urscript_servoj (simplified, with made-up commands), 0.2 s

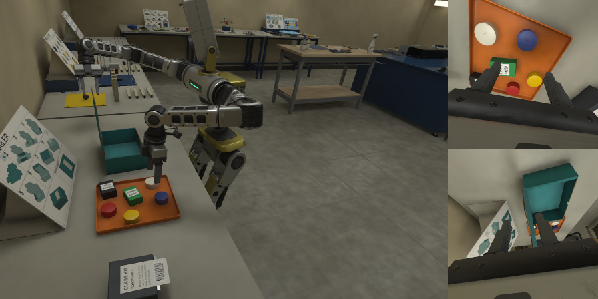R joints 103 53 -88 79 119 -85 -54, 516 -236 246, 8 49 -87, -99 13 -2, 44. L joints 121 64 -122 105 -82 79 -148, 440 331 137, 9 0 -100, 8 100 1, 77. Torso joints 407. Base. Camera 708 1100 708, -51 -70 -50, -83 54 9
right: servoj([1.7975, 0.9188, -1.5303, 1.3741, 2.0781, -1.4908, -0.9413])
right: rq_move(153)
left: servoj([2.1037, 1.1243, -2.1275, 1.8296, -1.4260, 1.3797, -2.5883])
left: rq_move(76)
set_torso([0.407])
set_base([0.000, 0.000, 0.0000])

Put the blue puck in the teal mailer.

right: servoj([1.7971, 0.9183, -1.5306, 1.3729, 2.0779, -1.4909, -0.9418])
left: servoj([2.1143, 1.1343, -2.1203, 1.8234, -1.3676, 1.4689, -2.6451])
